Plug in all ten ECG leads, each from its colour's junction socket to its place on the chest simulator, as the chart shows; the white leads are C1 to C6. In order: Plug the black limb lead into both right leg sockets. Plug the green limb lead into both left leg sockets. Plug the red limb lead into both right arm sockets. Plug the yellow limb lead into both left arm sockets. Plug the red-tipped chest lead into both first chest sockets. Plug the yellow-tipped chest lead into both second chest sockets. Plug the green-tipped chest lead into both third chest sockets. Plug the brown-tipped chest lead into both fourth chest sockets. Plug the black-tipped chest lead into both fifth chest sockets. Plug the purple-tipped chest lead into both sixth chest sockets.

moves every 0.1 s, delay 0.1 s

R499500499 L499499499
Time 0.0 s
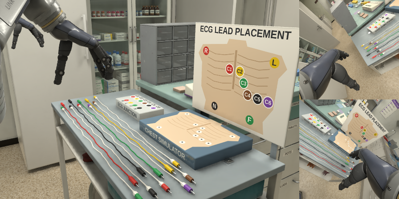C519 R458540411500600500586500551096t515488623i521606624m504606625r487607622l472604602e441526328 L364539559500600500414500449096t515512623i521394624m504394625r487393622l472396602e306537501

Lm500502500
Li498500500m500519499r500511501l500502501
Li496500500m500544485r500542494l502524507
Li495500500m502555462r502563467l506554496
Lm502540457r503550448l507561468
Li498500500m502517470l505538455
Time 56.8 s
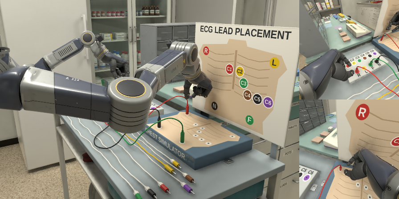C519 R536574483480590540588499547005t515532625i516561625m506543574r490542564l479540559e487549382 L468575545519590460409500458005t515468624i516439626m506456573r490459564l478460558e368570538

R486486465484500491500 L478484507516498508500r500500502
R484491463484500491500r500499501 L474489507516499508500
R483495462484500492500 L471494507516499508500r500501501l501501501
R482498462484500492500e497483479 L471497507516499508500
R483500462484499491500e496481480 L472498508516499508500
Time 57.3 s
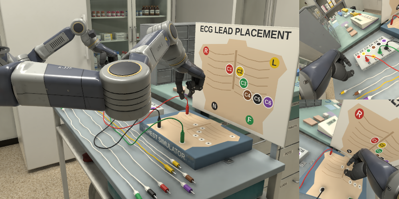C519 R528569462497599511588497547005t515532625i516561625m506544574r490540566l478539560e488537370 L454569550505599490411500455005t515468624i515438626m507456574r490460566l479461560e362560543

R483501462484499491500e495482482 L472500507516499508500e483488503
R483501462484500492500 L472500507516499508500
R483500462484500491500 L472500508516499508500
R483501462484500491500 L471502508516499508500
R484501462484500491500e493483487 L472504507517498508500
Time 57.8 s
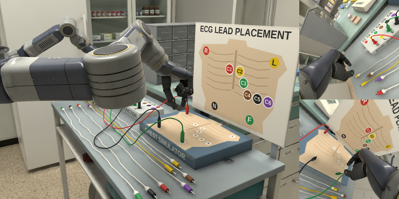C519 R520569440515597481588495548005t515532625i516561625m506544574r490540566l478539560e485528359 L438569556490597521412501453005t515468624i515438626m507456574r490460566l479461560e352555544

R484502462484500492500e493487488 L474508507516498508500
R483504462484501492500e495495490 L475514507516499508500
R484511465484501491500e498503493 L481521505516499508500
R486519469484500491500e499500499 L487527502516498508500
R490531478484500491500e504497512 L494530500516498508500
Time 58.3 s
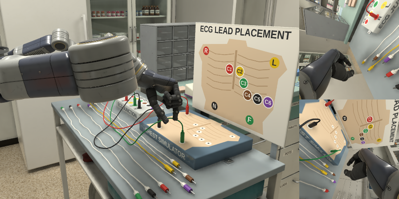C519 R512572419531583454587495549005t515532625i516561625m506544574r490540566l478539560e481523352 L425577561475583549413503451005t515468624i515438626m507456574r490460566l479461560e342555542

R494539488484501491500e511503528 L499532498516499508500
R496542498484500491500 L503533497516499508500
R498542504485500492500 L503532497515498508500
R499535504490500494500 L503528497512499506500e518507501
R499526502495500497500 L502523498507500503500e511505500
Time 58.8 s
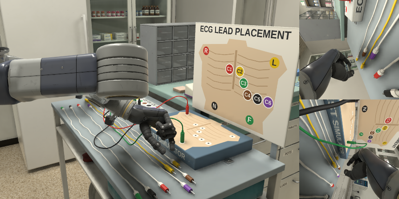C519 R510593415543560432587495550005t515532625i516561625m506544574r490540566l478539560e486529366 L424594561462561569414504449005t515468624i515438626m507456574r490460566l479461560e348559542

R498513500498500499500 L500512498503500501500
hold
R499500499500500500500
hold
hold
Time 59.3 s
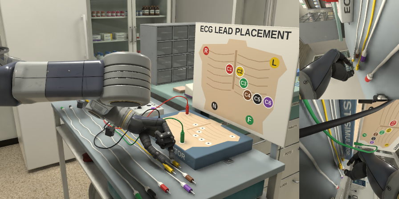C519 R510598415544557430586495550005t515532625i516561625m506544574r490540566l478539560e488533371 L425598561461557572414505450005t515468624i515438626m507456574r490460566l479461560e351561542

hold
hold
R500505500 L499505500
R500510500 L499511500500499500500
R500512500 L500512500
R500511500500501500500e502505505 L500511499
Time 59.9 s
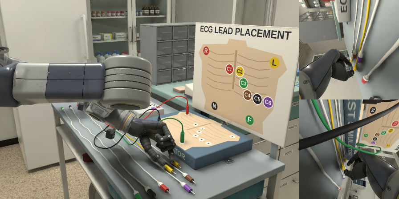C519 R510601415544557430586495550005t515532625i516561625m506544574r490540566l478539560e488535372 L425601561460557572414505449005t515468624i515438626m507456574r490460566l479461560e351562541

R499509500 L500509499
R499507500 L499507499
R499504499
Rt501500500
R500501499i500499500 Lt502500501
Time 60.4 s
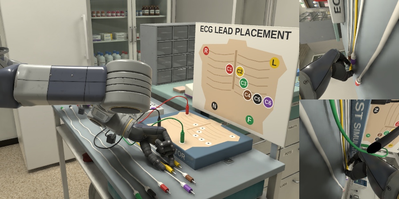C519 R510605415543557430587495549004t514533624i516561625m506544574r490540566l478539560e488537374 L425605561461557572414505449005t513467624i515438626m507456574r490460566l479461560e351564541

Rt502499500 Li500501500
Lt503501501
Rt502505500i501495500 Lt502495500i501506500
Rt502504500 Lt502494500
Rt502505500i501495500 Li501507500
